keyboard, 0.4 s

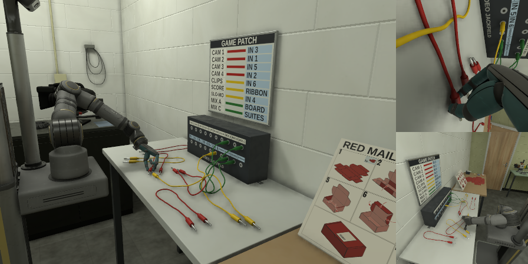R -207 447 1134, -1 79 -61, 100 -1 -2, 4, tips 12 27 105, 13 51 107, 6 36 62. Base. Camera 459, 0 24 97, 100 -1 0

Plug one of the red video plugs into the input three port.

> d1 r4 q1 x4 thumb 2 19 -8 index 3 -17 -9 middle 0 0 -4
